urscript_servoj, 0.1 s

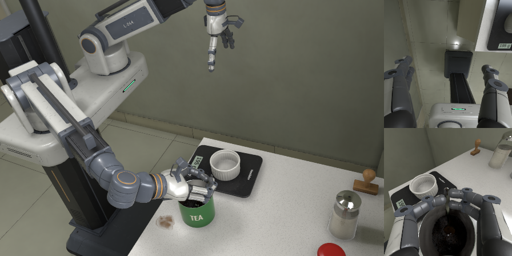R joints 24 83 84 62 -77 1, 631 -201 114, 51 72 -48, 80 -60 -4, 3, tips 0 -12 130, 12 9 131, -12 7 131. L joints 4 114 73 0 -113 86, 503 203 244, 1 0 -100, 0 -100 0, 126, tips 0 75 145, 12 -74 147, -12 -74 147. Torso joints 692. Camera 945 -734 827, -41 64 -65, 89 44 -13
servoj([0.4245, 1.4509, 0.084, 1.0879, -1.3426, 0.0255]) # right
rq_move(250) # right
set_thumb([0.000, -0.012, 0.130]) # right
set_index([0.012, 0.009, 0.131]) # right
set_middle([-0.012, 0.007, 0.131]) # right
servoj([0.0718, 1.9831, 0.073, -0.0015, -1.9768, 1.4984]) # left
rq_move(0) # left
set_thumb([0.000, 0.075, 0.145]) # left
set_index([0.012, -0.074, 0.147]) # left
set_middle([-0.012, -0.074, 0.147]) # left
set_torso([0.692])

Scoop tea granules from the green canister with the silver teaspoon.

servoj([0.4107, 1.4756, 0.083, 0.9807, -1.3480, 0.0833]) # right
rq_move(255) # right
set_thumb([0.000, -0.008, 0.128]) # right
set_index([0.012, 0.006, 0.130]) # right
set_middle([-0.012, 0.006, 0.130]) # right
